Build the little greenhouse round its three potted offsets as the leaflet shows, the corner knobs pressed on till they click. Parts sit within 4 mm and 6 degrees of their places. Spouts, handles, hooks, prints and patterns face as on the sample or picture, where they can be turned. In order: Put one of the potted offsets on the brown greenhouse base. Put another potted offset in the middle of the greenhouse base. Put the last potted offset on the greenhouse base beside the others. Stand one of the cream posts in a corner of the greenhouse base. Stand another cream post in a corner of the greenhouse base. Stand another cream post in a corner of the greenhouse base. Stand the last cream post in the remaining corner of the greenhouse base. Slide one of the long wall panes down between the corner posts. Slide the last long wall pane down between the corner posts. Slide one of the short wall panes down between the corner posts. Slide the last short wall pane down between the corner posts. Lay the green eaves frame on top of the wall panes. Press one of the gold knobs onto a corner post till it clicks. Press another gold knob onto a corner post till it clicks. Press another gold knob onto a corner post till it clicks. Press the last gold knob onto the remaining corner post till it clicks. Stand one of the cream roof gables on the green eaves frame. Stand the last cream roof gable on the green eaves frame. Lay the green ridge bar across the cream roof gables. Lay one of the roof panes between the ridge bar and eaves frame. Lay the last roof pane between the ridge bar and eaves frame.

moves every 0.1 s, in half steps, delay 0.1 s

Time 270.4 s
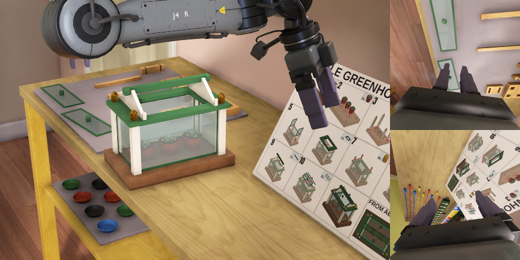C525 R557611502535592485539500592094e458561470 L418644664502600494597499523028e418504699

L434536578508548501500
L446536561506538501500
L465536535504524500500
L485532513502512501500
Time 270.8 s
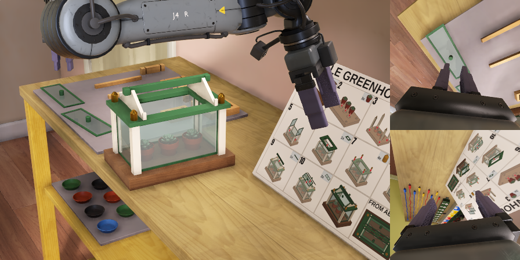C525 R557611502535592485539500592094e458561470 L403652681500600499599500485028e416509696

L495520502
hold
hold
hold
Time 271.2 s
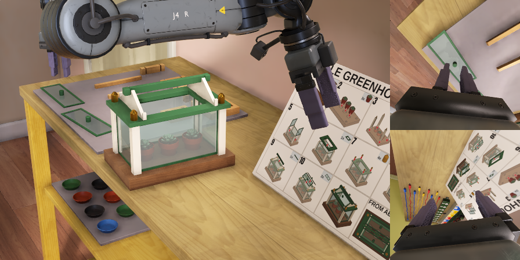C525 R557611502535592485539500592094e458561470 L401657683500600499598500479028e415513694

hold
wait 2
L501520494
L499538488
L500546485501502498500
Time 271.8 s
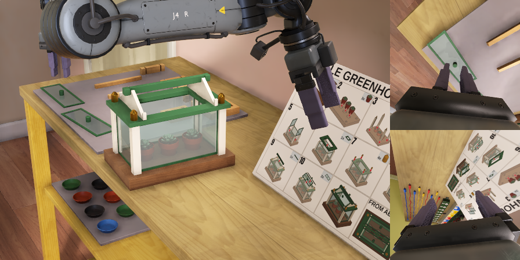C525 R557611502535592485539500592094e458561470 L401658683500600500598500479028e415515694

L500544489
L501540494
L499532497
L500516500
